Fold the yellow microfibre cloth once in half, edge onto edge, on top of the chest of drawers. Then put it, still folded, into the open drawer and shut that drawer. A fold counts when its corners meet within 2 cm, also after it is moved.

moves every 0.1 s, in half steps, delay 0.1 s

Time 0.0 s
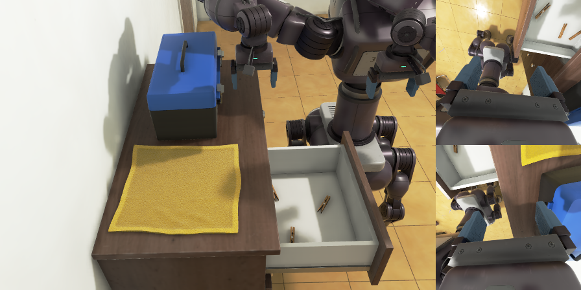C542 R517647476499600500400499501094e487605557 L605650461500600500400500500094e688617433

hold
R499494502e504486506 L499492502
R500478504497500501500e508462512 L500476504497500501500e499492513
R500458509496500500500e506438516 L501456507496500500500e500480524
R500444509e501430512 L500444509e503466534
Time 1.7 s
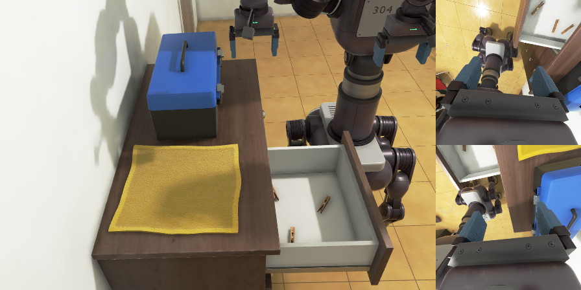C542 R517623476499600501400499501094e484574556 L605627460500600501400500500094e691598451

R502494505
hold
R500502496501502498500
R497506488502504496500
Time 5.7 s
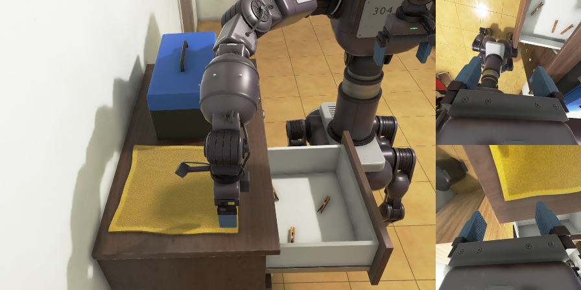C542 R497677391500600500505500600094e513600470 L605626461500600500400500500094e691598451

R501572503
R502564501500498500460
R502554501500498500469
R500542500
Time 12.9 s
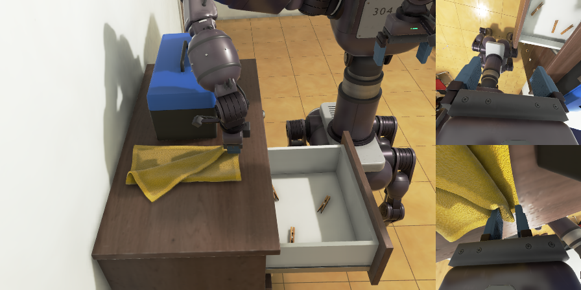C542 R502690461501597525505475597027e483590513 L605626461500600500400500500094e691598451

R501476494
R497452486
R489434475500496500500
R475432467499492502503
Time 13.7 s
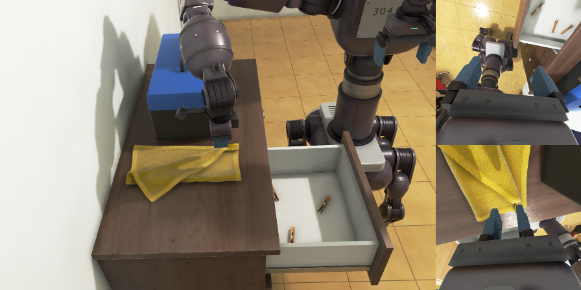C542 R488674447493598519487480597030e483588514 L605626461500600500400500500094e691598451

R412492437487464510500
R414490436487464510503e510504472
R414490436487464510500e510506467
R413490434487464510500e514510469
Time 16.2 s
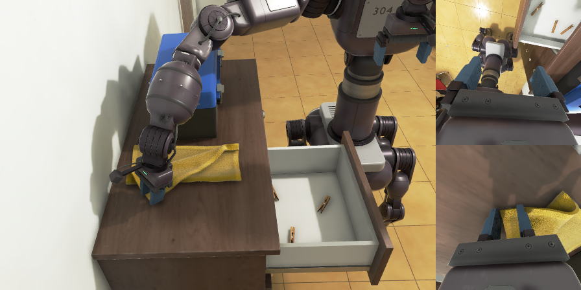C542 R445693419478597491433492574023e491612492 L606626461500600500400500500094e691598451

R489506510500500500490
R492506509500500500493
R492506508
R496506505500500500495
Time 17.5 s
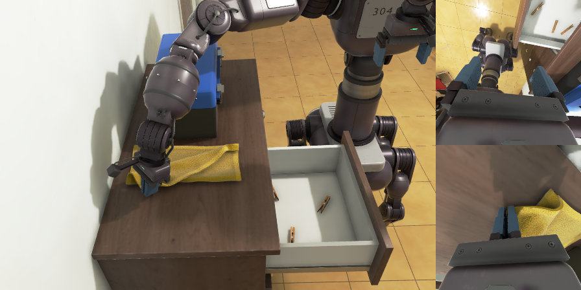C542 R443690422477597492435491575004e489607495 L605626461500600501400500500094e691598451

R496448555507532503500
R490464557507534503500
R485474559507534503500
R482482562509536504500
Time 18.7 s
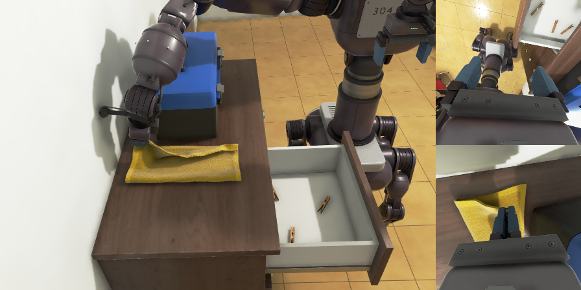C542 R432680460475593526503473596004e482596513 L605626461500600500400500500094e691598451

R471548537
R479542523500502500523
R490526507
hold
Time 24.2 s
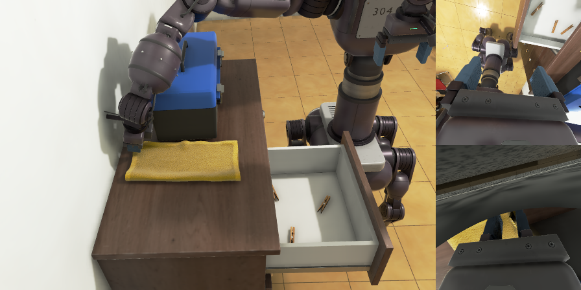C542 R428685465476593528501472596027e481599514 L605626461500600500400500500094e691598451

R533440475503470488500
R544456480503466488500
R549474487505464489504
R559484491506464487500
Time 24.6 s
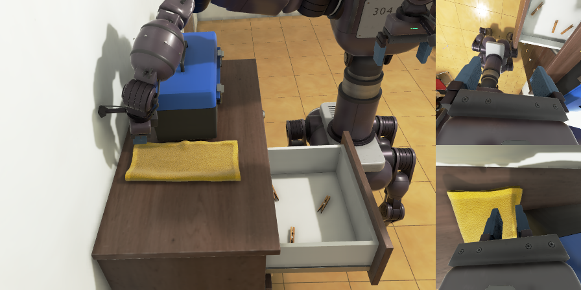C542 R436675460477594524476470592027e480594519 L605626461500600500400500500094e691598451

R565490491504464486505
R569492493504464486500
R568492495506464487507
R568492495506464487500
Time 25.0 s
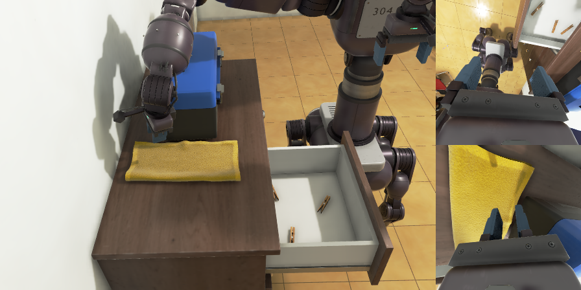C542 R450673459480595522450471582027e480591524 L605626461500600500400500500094e691598451

R569492493505464485509
R569492493505464485500e502488505
R568492495504464486500
R569492493504464486500
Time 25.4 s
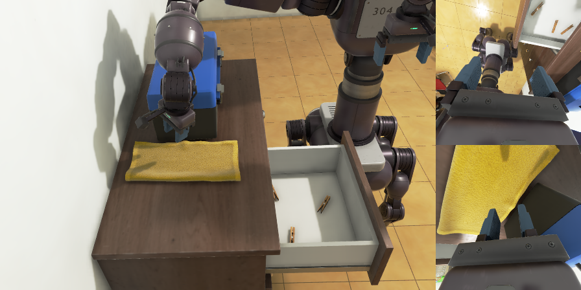C542 R464671457484597520428475564036e480589525 L605626461500600500400500500094e691598451

R568492495506464487504
R569492493506464487500
R568492495506464487500
R568490495505464485500
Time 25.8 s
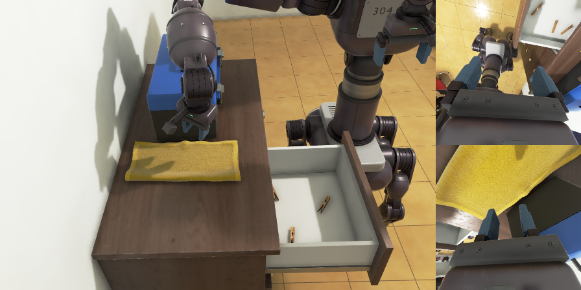C542 R477670456487597520413479545040e480589525 L605626461500600500400500500094e691598451

R568492495505464485503
R568492495504464486500
R566492494504466486500
R559492495505470489500
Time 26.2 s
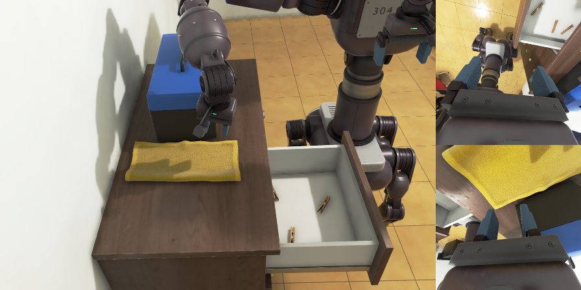C542 R493668455492598520402489517043e481588523 L605626461500600500400500500094e691598451

R548494495504474491500
R529496498502484495500e506494487
hold
hold
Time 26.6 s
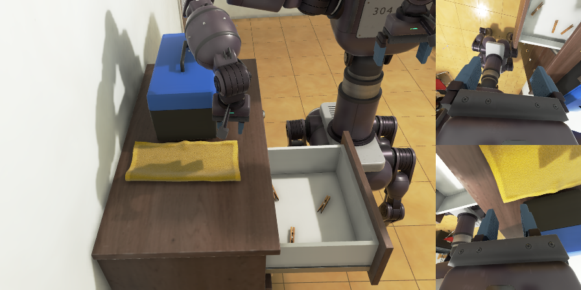C542 R500667454494597521400493504043e482587521 L605626461500600500400500500094e691598451

hold
R499528502
R499554502
R498578504
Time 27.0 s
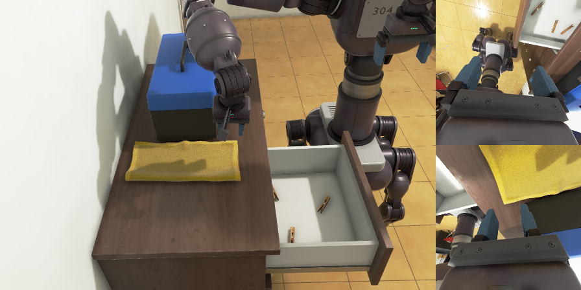C542 R500672455494597521400493504043e482589519 L606626461500600500400500500094e691598451

R499584502
R499580502
R499568502498500499500e505518469
R499552502e506512476
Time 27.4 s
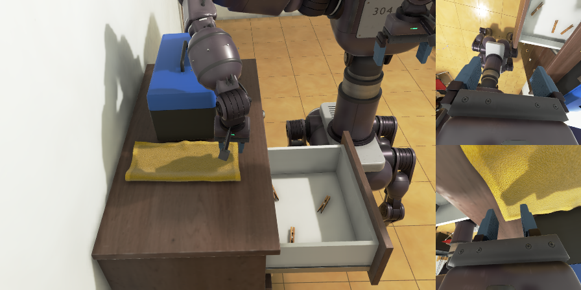C542 R499689455494597521400493504043e483593512 L605626461500600500400500500094e691598451

R500536500500500500490
R496518500
R489506500500500500490
R487506501498500499490
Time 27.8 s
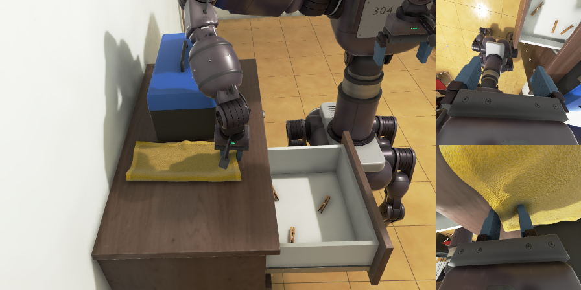C542 R499693455494598521400493504033e483594510 L606626461500600500400500500094e691598451

R484506502500500500490
R484506502501500498490
R484506502503500499490
R488506501500500500492
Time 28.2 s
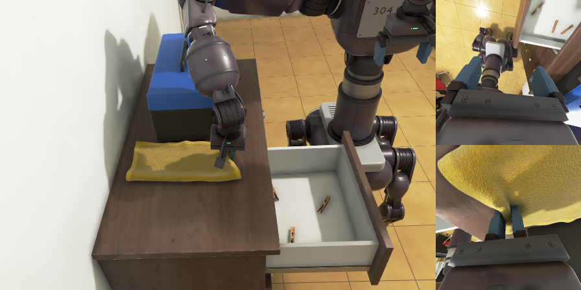C542 R496693455494598521400493504014e483594511 L606626461500600500400500500094e691598451

R493506501500500500493
R497508501503500499495
R499508502503500499495
R499508502
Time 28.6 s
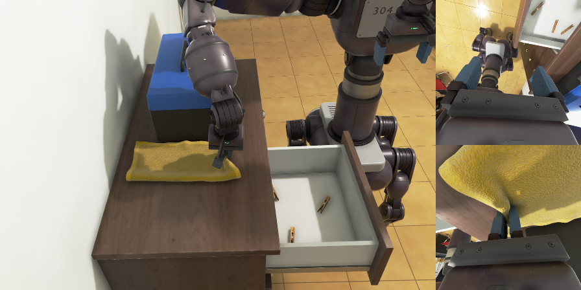C542 R495693455494598521400493504008e483595511 L606626461500600500400500500094e691598451

hold
hold
R491484500
R484458497501502498500
R478432495500504500500
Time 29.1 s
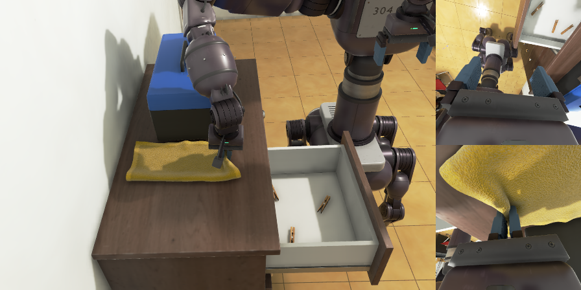C542 R494692455494598521400493504008e483594512 L606626461500600500400500500094e691598451

R476416494500506500500
R475412491
R474412491500506500500
R473408488500508500500
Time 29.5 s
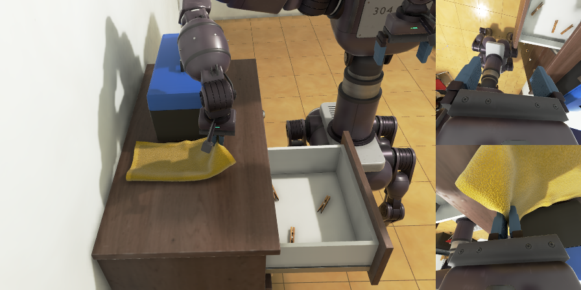C542 R489673453495598521401493508008e481589521 L606626461500600500400500500094e691598451

R473402486500512500500
R475398482500514500500
R478396480500514500500e505480502
R485394480500516500500
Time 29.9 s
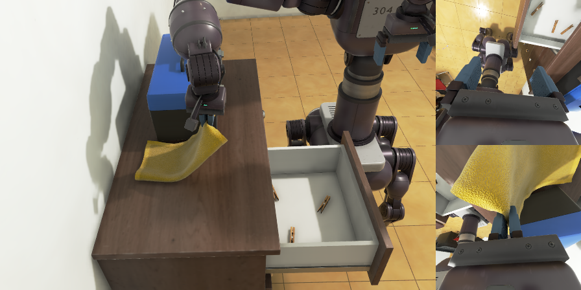C542 R483652450497598521402494516008e481586524 L605626461500600500400500500094e691598451

R494392480500522500500
R508394482500528500500
R521398483500532500500
R539412486500536500500
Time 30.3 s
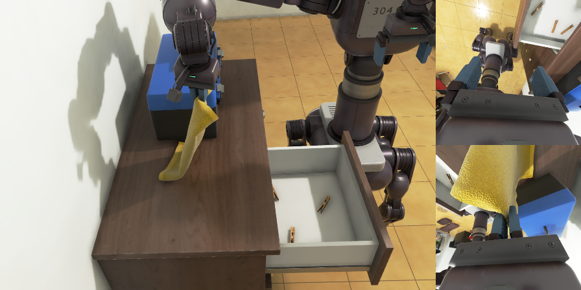C542 R483630446501598520406494533008e483582523 L605626461500600500400500500094e691598451

R553430493498538499500
R567454501499538497500
R577474508499538497500
R587490512499538497500e500492509
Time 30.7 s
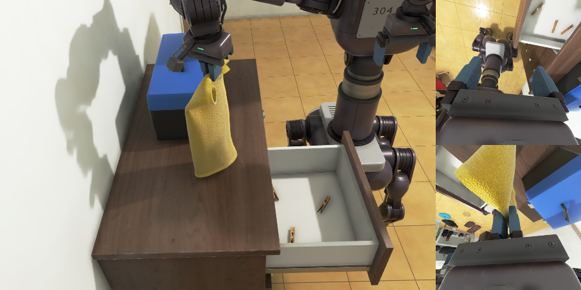C542 R495617445507598519418495557008e483580522 L605626461500600500400500500094e691598451

R592498514499540497500e502488510
R593502517499540497500
R595504518499540497500
R594504515501538498500
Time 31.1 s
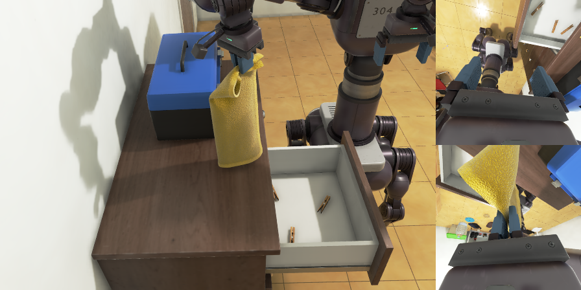C542 R512616448512598515434497575008e484579524 L606626461500600500400500500094e691598451

R596502516499538497500
R593504517499538497500
R589508517499540497500
R581518520499540497500
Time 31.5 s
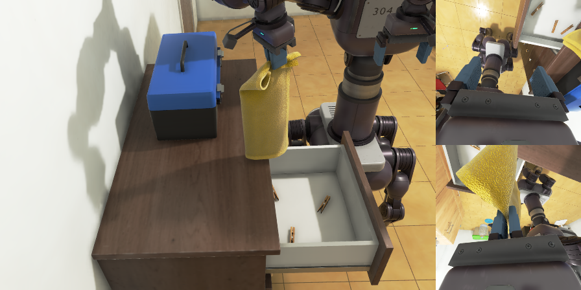C542 R534617452517598510460498591007e484578522 L606626461500600500400500500094e691598451

R573530523499538497500
R563550530499532497500
R557570534498528499500
R544584539501526498500e497506501
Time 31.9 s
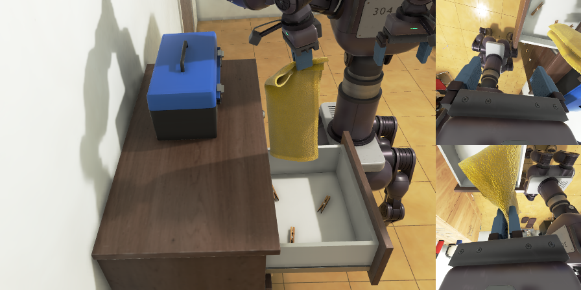C542 R549625457520598504484500599007e484578521 L606626461500600500400500500094e691598451

R534584537501524498500e497506501
R523570532501518498500
R516550522500514500500
R509526510
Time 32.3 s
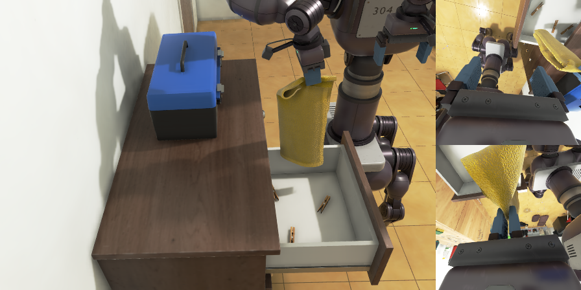C542 R556641464521598501499499600007e484580521 L605626461500600500400500500094e691598451

hold
hold
hold
hold
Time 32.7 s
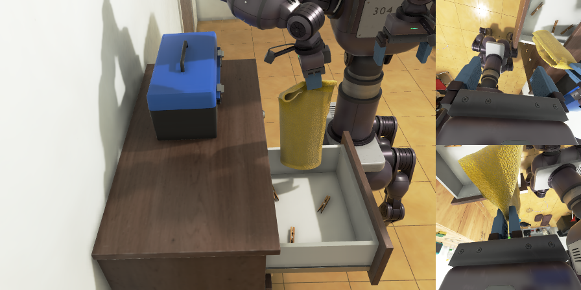C542 R556643465520598500501500600007e484580521 L605626461500600500400500500094e691598451

hold
hold
hold
hold
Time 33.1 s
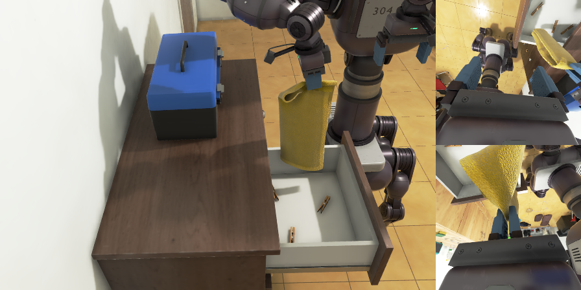C542 R556643465520598500501500600007e484580521 L605626461500600500400500500094e691598451

hold
hold
hold
hold
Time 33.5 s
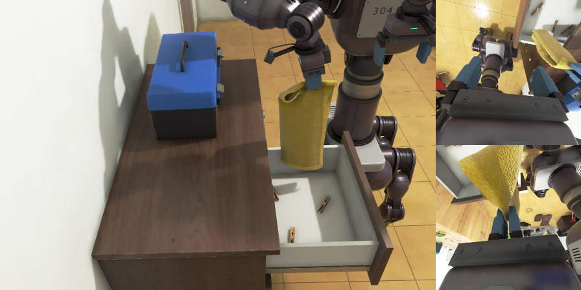C542 R556643465520598500501500600007e484580521 L605626461500600500400500500094e691598451

hold
hold
hold
hold
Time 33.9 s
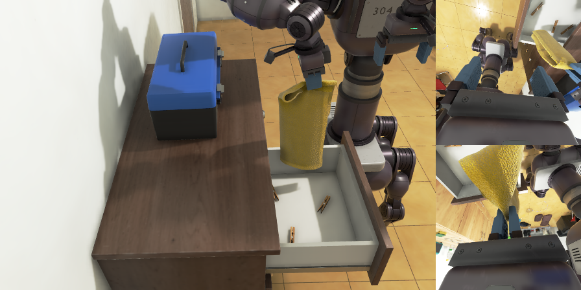C542 R556643465520598500501500600007e484580521 L605626461500600500400500500094e691598451

hold
hold
hold
hold
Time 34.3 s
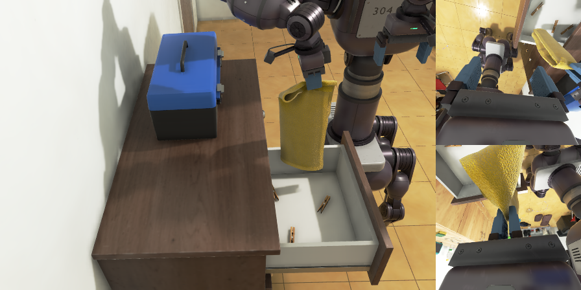C542 R556643465520598500501500600007e484580521 L605626461500600500400500500094e691598451

hold
hold
hold
hold
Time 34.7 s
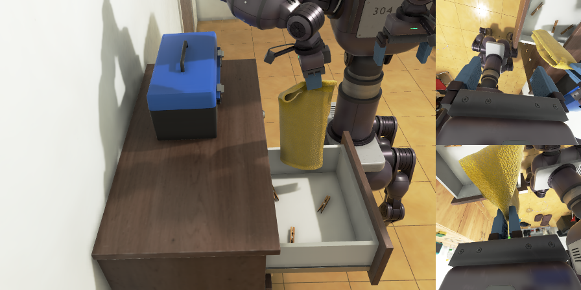C542 R556643465520598500501500600007e484580521 L605626461500600500400500500094e691598451

hold
hold
hold
hold
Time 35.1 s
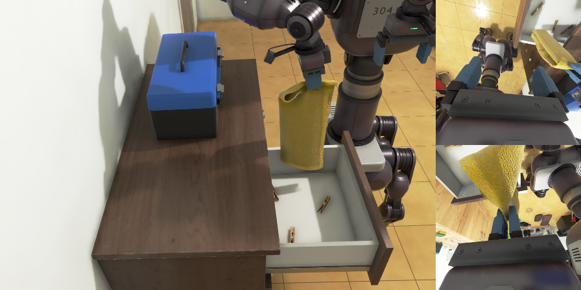C542 R556643465520598500501500600007e484580521 L605626461500600500400500500094e691598451

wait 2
R500524509
R501550518
R500570524
R501576522
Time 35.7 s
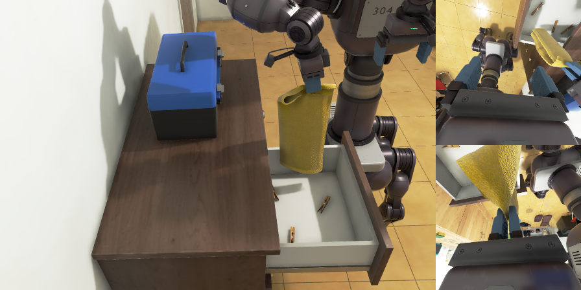C542 R557650467520598500501500600007e483582520 L605626461500600500400500500094e691598451

R502572510
R502562490e509508465
R500552465e514506454
R499546447498502499500e519506447
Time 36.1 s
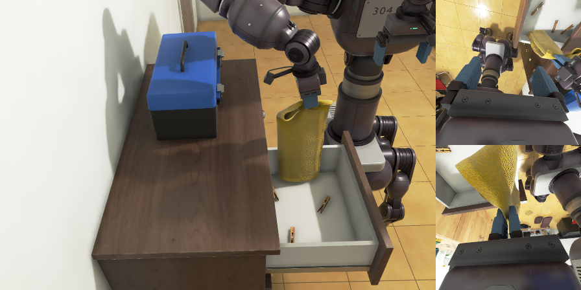C542 R557665467520598500501500600007e485584513 L605626461500600500400500500094e691598451

R498546440
R499546438496502500500
R501550439494500499500
R502550442491500500500
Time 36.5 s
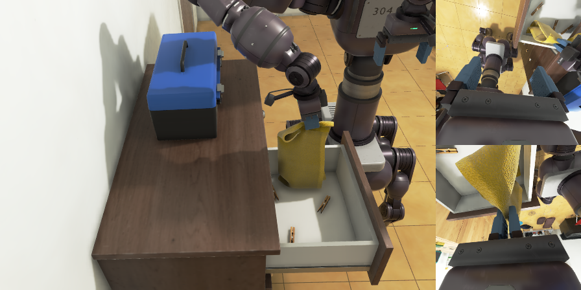C542 R557674455521598498501502600007e489588502 L605626461500600500400500500094e691598451

R501552444491502500500
R499554443491502500500
R500554441491500500500e525526452
R502554442489500500500e526526455
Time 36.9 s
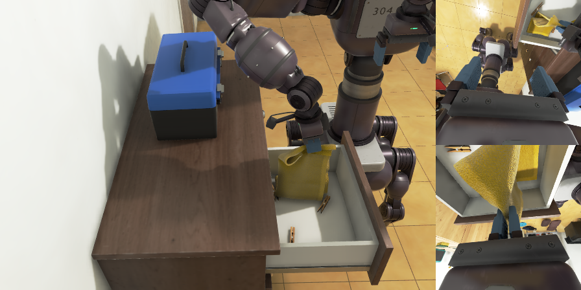C542 R557686443521598493501507600007e494593492 L605626461500600500400500500094e691598451

R502552442489500500500
R499552443489500500500
R499554443489500500500
R500554441487502501500
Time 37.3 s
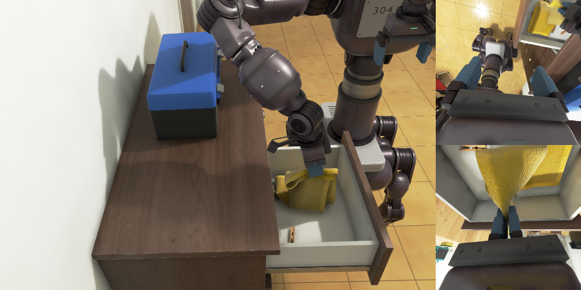C542 R557697431521597486501514599007e499600483 L605626461500600500400500500094e691598451

R502552442485502500500
R502552442485500500500e528536466
R500554441487500501500
R500554441487500501500
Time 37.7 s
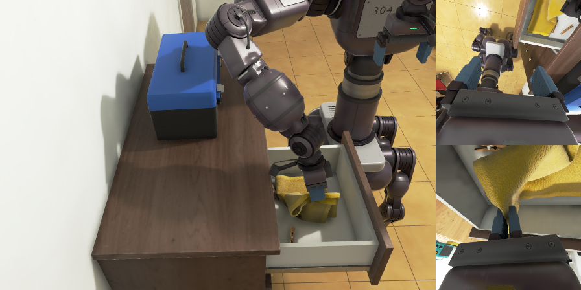C542 R557709418521595477501523597007e505609476 L605626461500600500400500500094e691598451

R502552442487500501500
R501550444487500501500
R501550448487500501500
R500548456489500500500
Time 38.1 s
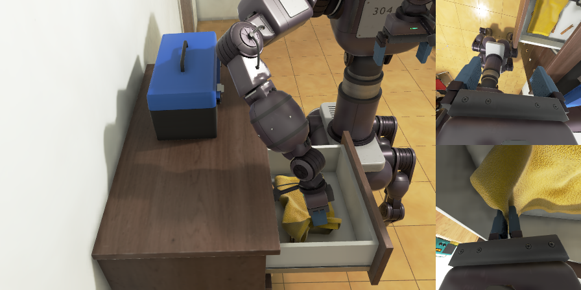C542 R557720406520593469501531595007e511619471 L605626461500600500400500500094e691598451

R499546467
R500540476496502500500
R498538484
R500532489497500501529
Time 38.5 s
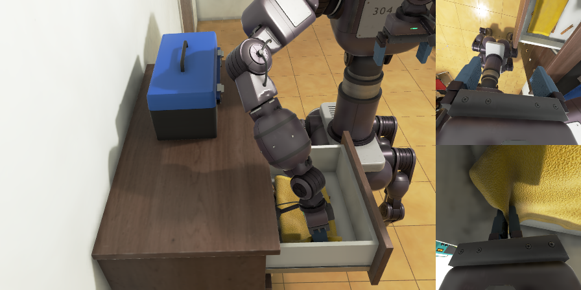C542 R557729400520592465502535594007e516628469 L605626461500600500400500500094e691598451

R501520494498498499500
hold
hold
hold
